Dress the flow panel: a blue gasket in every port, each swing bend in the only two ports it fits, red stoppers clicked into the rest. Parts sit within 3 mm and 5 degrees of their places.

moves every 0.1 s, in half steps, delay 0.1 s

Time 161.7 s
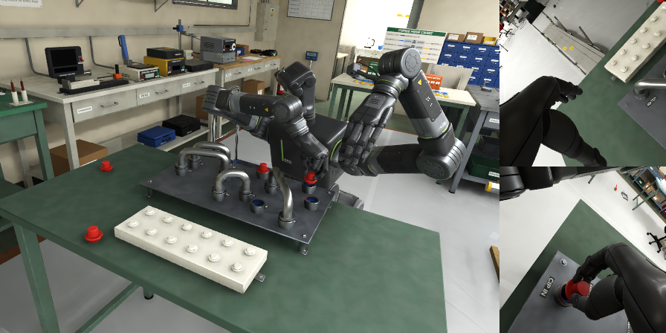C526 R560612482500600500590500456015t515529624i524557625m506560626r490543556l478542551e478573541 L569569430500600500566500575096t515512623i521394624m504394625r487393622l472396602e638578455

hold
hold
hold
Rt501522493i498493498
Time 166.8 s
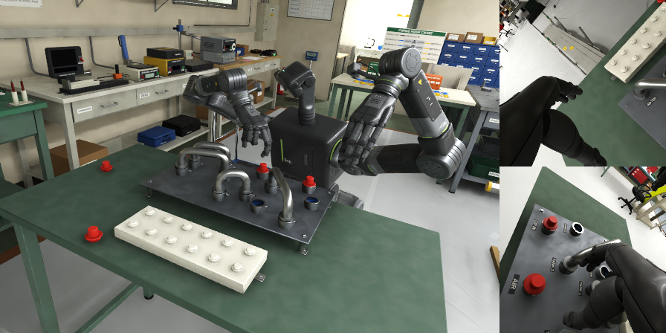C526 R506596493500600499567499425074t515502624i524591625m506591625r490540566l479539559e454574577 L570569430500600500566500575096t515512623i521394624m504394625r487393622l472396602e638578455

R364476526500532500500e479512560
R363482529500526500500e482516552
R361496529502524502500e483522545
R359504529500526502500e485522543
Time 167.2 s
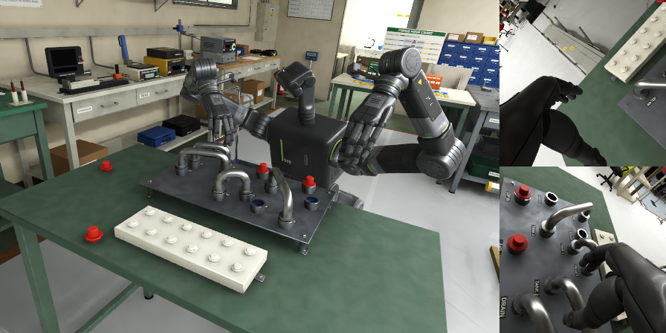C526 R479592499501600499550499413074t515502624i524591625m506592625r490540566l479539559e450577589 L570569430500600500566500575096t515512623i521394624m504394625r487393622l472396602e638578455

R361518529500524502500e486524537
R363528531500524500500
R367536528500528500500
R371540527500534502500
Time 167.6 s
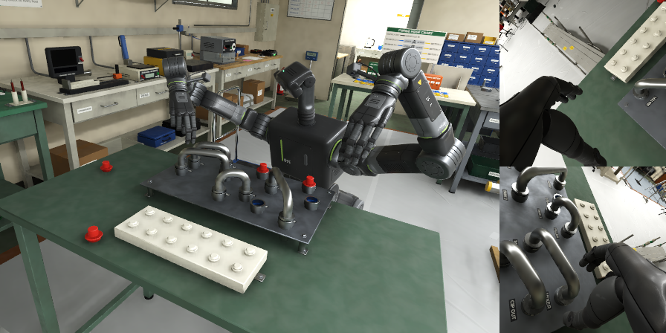C526 R451596504501600500534499406074t515502624i524591625m506592625r490540566l479539559e447583596 L569569430500600500566500575096t515512623i521394624m504394625r487393622l472396602e638578455

R371542527500534502500e491524520
R367542528500532502500e494520513
R363544527500530500500e494520499
R364546526500530500500e494522491
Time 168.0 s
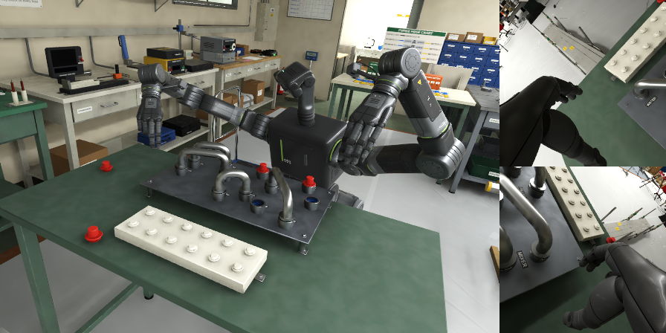C526 R424605510500600500512500401074t515502624i524591625m506592625r490540566l479539559e446587599 L569569430500600500566500575096t515512623i521394624m504394625r487393622l472396602e638578455

R364546526500530502500e495518481
R369546528500530502500e497516468
R374550525500528502500
R388558522500524502500
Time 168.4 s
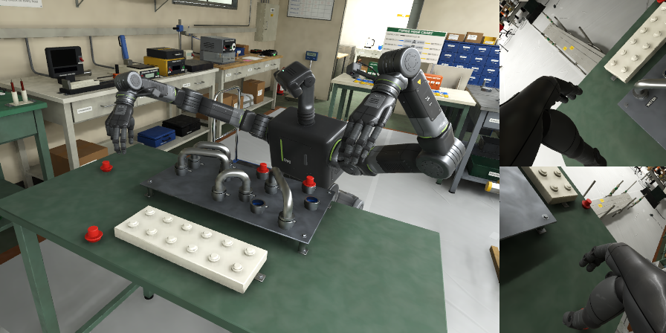C526 R397615515501600500491500400074t515502624i524591625m506592625r490540566l479539559e445591593 L569569430500600500566500575096t515512623i521394624m504394625r487393622l472396602e638578455

R423558515498516502500
R461550506498510502500
R488530502
R500510500500502502500
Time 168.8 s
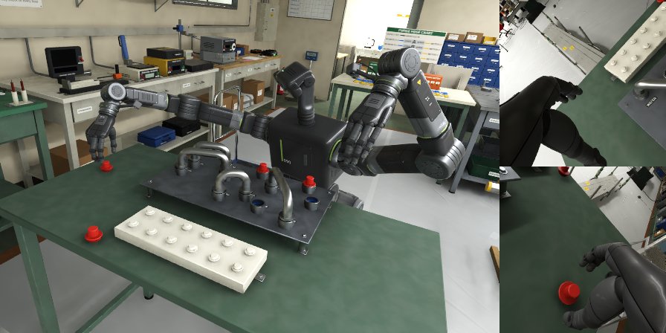C526 R383626518500600500481500402074t515502624i524591625m506592625r490540566l479539559e444596589 L569569430500600500566500575096t515512623i521394624m504394625r487393622l472396602e638578455

hold
hold
hold
R502496502
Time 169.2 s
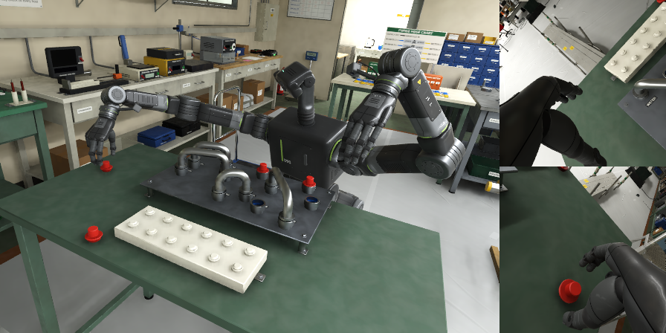C526 R383627518500600500481500402074t515502624i524591625m506592625r490540566l479539559e444596589 L569569430500600500566500575096t515512623i521394624m504394625r487393622l472396602e638578455

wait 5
R504498499
hold
hold
hold
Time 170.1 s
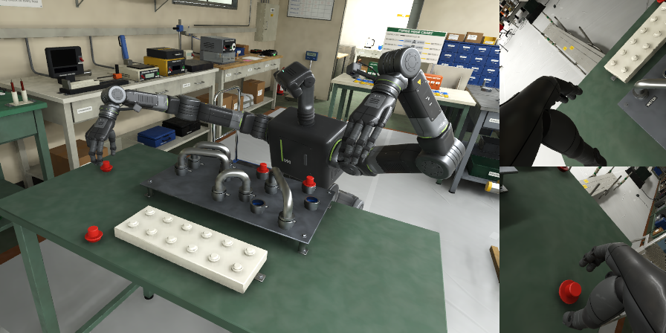C526 R383627517500600500481500402074t515502624i524591625m506592625r490540566l479539559e444596589 L569569430500600500566500575096t515512623i521394624m504394625r487393622l472396602e638578455

R502514502t500503500i500496500m500497500
R502528500t500509500i500491500m500492500
R502530500t500512500i500487500m500488500
R502522502t500512500i500487500m500488500
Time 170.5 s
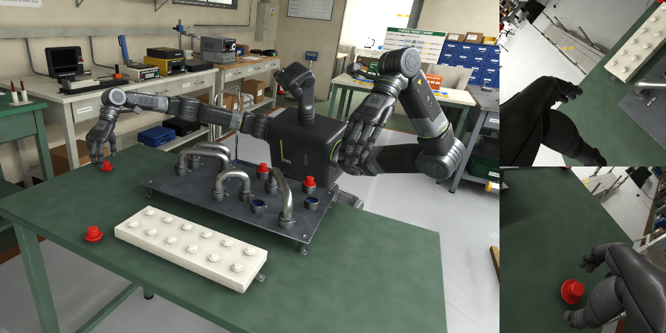C526 R383631517500600500481500402064t515507624i524585625m506587625r490540566l479539559e443598590 L569569430500600500566500575096t515512623i521394624m504394625r487393622l472396602e638578455

Rt500511500i500488500m500488500
R502502502t500510500i500488500m500488500
Rt500509500i500488500m500488500
Rt500509500i500488500m500487500
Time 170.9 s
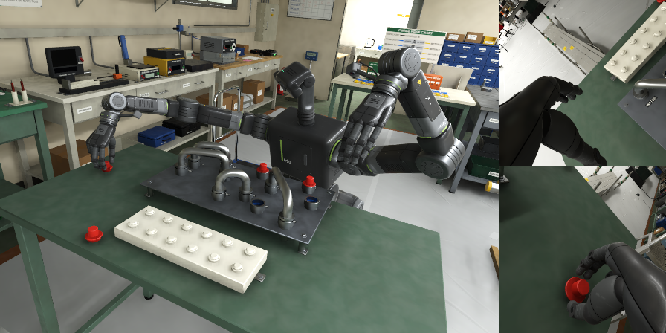C526 R383633517500600500481500402035t515521624i524570625m506571626r490540566l479539559e443599591 L569569430500600500566500575096t515512623i521394624m504394625r487393622l472396602e638578455

Rt500510500i500495500m500489500
Rt500511500i500495500m500494500
Rt500504498i499497499m500497498
Rt501515494i498492497m499492495r500501498l500501498
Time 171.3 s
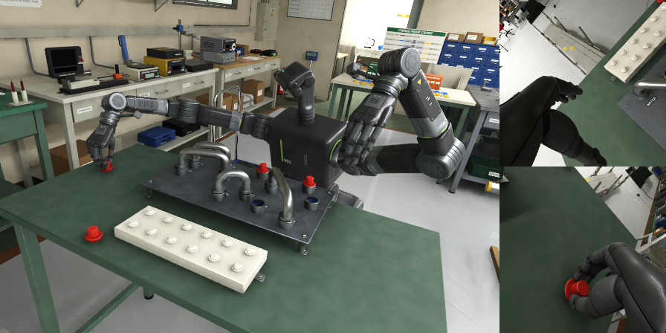C526 R383633517500600500481500402018t515528625i524561625m507562627r490540566l479539559e443599591 L569569430500600500566500575096t515512623i521394624m504394625r487393622l472396602e638578455

Rt502525489i498488495m499486492r500500497l501500497
R504494501t503528489i498488495m499485493l501501497
R510478498t501521493i499491497m500488495r500500497l501501497
R519460493t501518495i499492498m499489496r500500497e506478499
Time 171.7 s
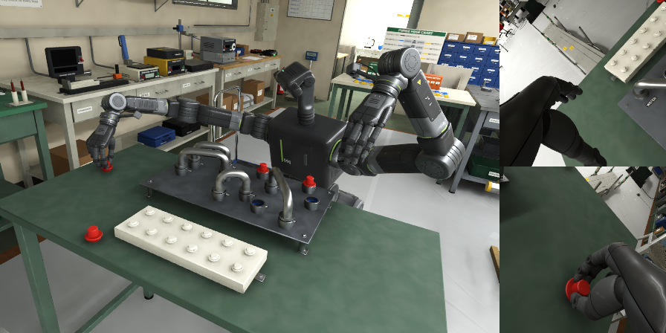C526 R384633517500600500481500402015t516530623i523558624m506561625r490540563l479540557e443598591 L569569430500600500566500575096t515512623i521394624m504394625r487393622l472396602e638578455

R549444478500498500500t501518494l500500498e505468505
R581436460500496500500r500500497l500500498e506466513
R605434450500494500500e506468513
R615438445500494500500t501520494i498492497m500488495r500501497l500501498e507470505
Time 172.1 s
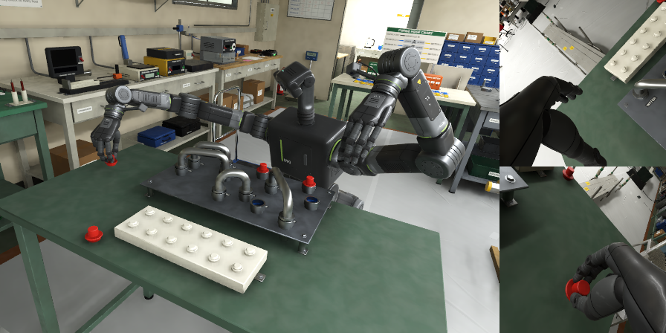C526 R394622511500600500482500402015t516530624i524558625m505561625r490540560l479540554e444592594 L569569430500600500566500575096t515512623i521394624m504394625r487393622l472396602e638578455

R618440442500492500500t501523492i498490496m500486494l500501498e512468496
R620442440500492500500t502526490i498489495m500485493r500501498e511468482
R620440442500492498500t502527489i498488495r500501498e514466473
R620442442500492498500t502529488i497487495m500483492l500501499e517464465
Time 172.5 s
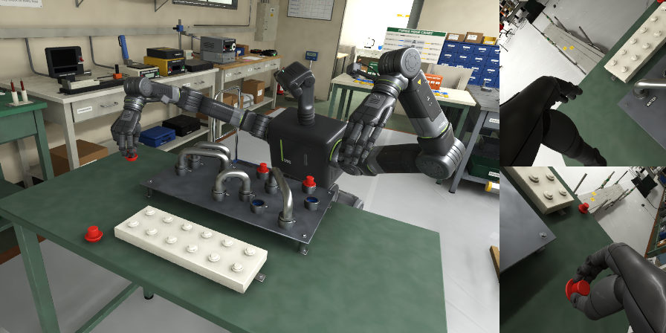C526 R418611499499600500487500401014t516530624i524557624m506561625r490541557l478541552e447585592 L569569430500600500566500575096t515512623i521394624m504394625r487393622l472396602e638578455

R618444442500494498500t501522493i498491497m500486494r500501499e519462456
R620444440500494500500t500520494m500487495r499502499e525460453
R622452441500494500500e528458449
R624460441500492500500t501521493i498492497e531460444
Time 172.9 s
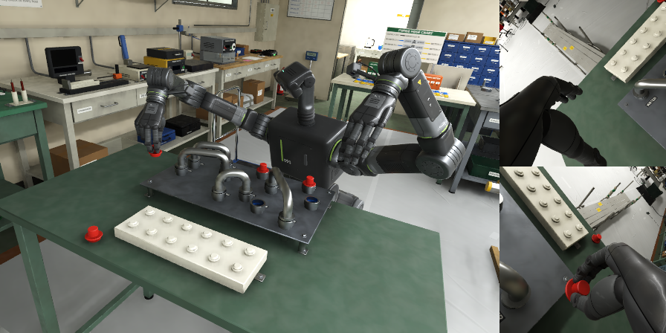C526 R441600487500600500492500400015t515529624i524557625m507561626r490543556l478542551e451577583 L569569430500600500566500575096t515512623i521394624m504394625r487393622l472396602e638578455

R624468439e535464442
R628474438498494498500e538468435
R625482437498492498500e542472432
R628484438498492500500e547472429
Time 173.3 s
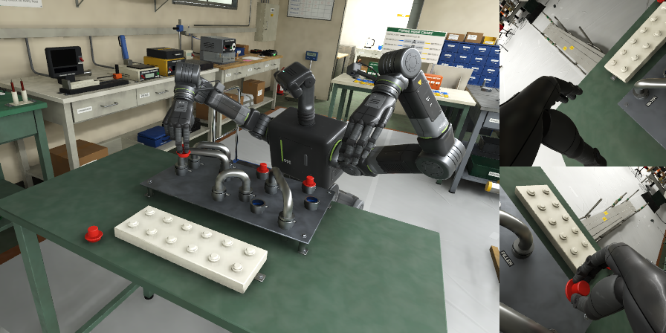C526 R466594474500600500496500400015t514529624i524557625m507561626r490543556l478542551e459570571 L570569430500600500566500575096t515512623i521394624m504394625r487393622l472396602e638578455

R628488438500492500500e555474426
R628490438500492500500e561480425
R628494438500492498500e568482422
R626500439498494500500
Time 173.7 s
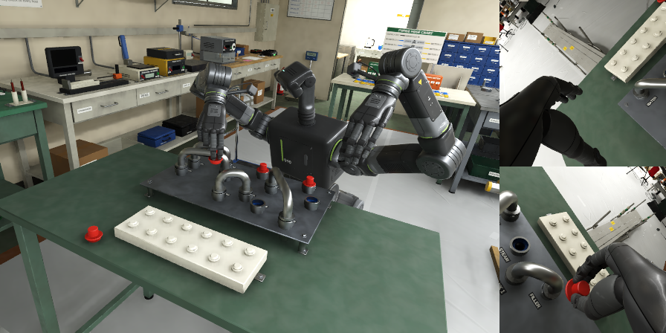C526 R492592461500600500502500400015t514529624i524557625m507561626r490543556l478542551e471565556 L570569430500600500566500575096t515512623i521394624m504394625r487393622l472396602e638578455

R618520442498494500500t503521493m498486494
R607546450
R573572466500496498500t503523492m499485493e529520457
R540584483t502522493i499493498m500487494
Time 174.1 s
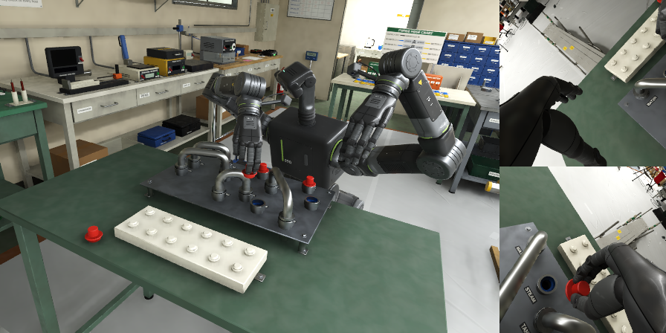C526 R515599450500600500505500400015t515529624i523557625m506560626r489543556l478542551e481566544 L570569430500600500566500575096t515512623i521394624m504394625r487393622l472396602e638578455

R512572496t502523492i499492497m500486493
R502550502t502522493m499487494
R498522502
R501506504i498493498
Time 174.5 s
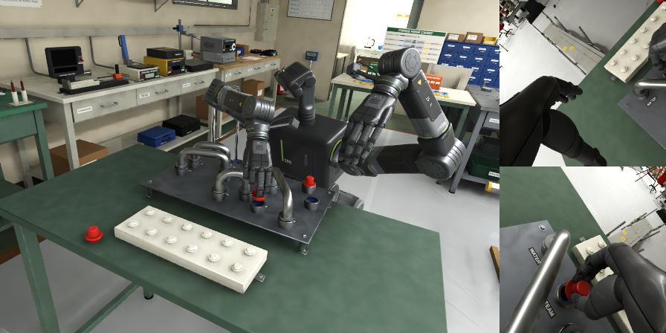C526 R518612448500600500506500400014t515529624i524557625m507561626r489543556l478542551e479570543 L569569430500600500566500575096t515512623i521394624m504394625r487393622l472396602e638578455

hold
hold
hold
Rt502521493
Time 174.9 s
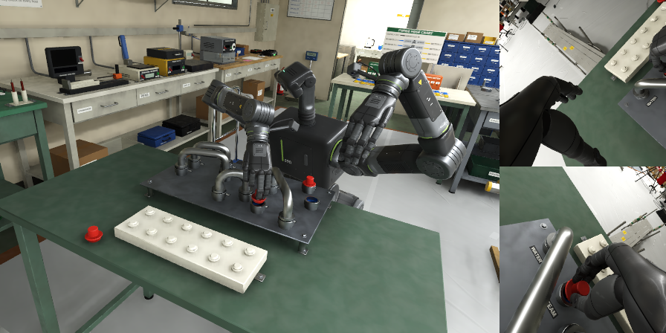C526 R518612448500600500506500400015t515529624i524557625m507561626r489543556l478542551e479570543 L570569430500600500566500575096t515512623i521394624m504394625r487393622l472396602e638578455

Rt502520494
R499498504
R497498505i498494498
hold
hold
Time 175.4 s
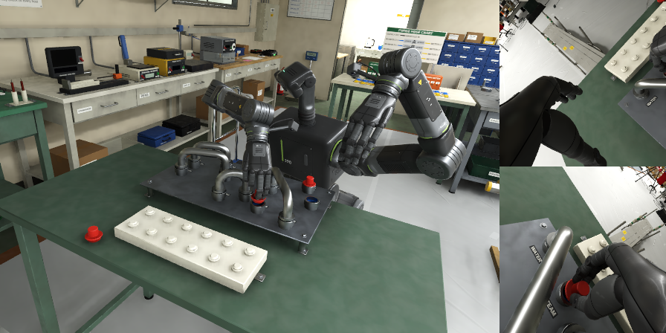C526 R517612448500600500506500400015t515529624i524557625m507561626r489543556l478542551e479570543 L570569430500600500566500575096t515512623i521394624m504394625r487393622l472396602e638578455

hold
R502504502t501519494m499488494
R502510502
R502514502
